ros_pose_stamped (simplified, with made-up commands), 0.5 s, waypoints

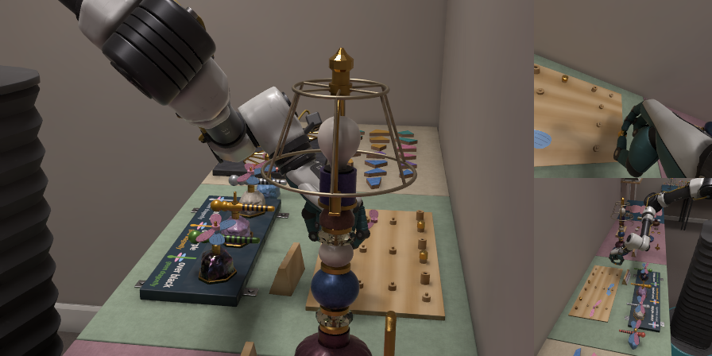R 221 -589 76, 0 -1 -100, -14 -99 1, 3, tips 18 34 106, 18 58 108, 7 45 62, -10 42 56, -22 42 51. Base. Camera -776 -941 526, 86 40 -30, 42 -91 0
pose: {position: {x: 0.2207, y: -0.5893, z: 0.0765}, orientation: {x: 0.997, y: -0.071, z: 0.002, w: 0.005}}
gripper: {position: 0.0027}
thumb: {thumb_x: 0.0176, thumb_y: 0.0339, thumb_z: 0.1058}
index: {index_x: 0.0185, index_y: 0.0579, index_z: 0.1082}
middle: {middle_x: 0.0067, middle_y: 0.0454, middle_z: 0.0623}
ring: {ring_x: -0.0105, ring_y: 0.0422, ring_z: 0.0562}
little: {little_x: -0.0219, little_y: 0.0420, little_z: 0.0513}
base: {forward: 0.0000, left: 0.0000, turn_left: 0.000}

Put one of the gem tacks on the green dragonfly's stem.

pose: {position: {x: 0.1921, y: -0.4532, z: 0.1134}, orientation: {x: 1.000, y: -0.018, z: -0.001, w: -0.002}}
gripper: {position: 0.0000}
thumb: {thumb_x: 0.0179, thumb_y: 0.0382, thumb_z: 0.1043}
index: {index_x: 0.0195, index_y: 0.0520, index_z: 0.1054}
middle: {middle_x: 0.0067, middle_y: 0.0446, middle_z: 0.0629}
ring: {ring_x: -0.0107, ring_y: 0.0425, ring_z: 0.0558}
little: {little_x: -0.0212, little_y: 0.0411, little_z: 0.0520}
base: {forward: -0.0001, left: 0.0002, turn_left: 0.000}
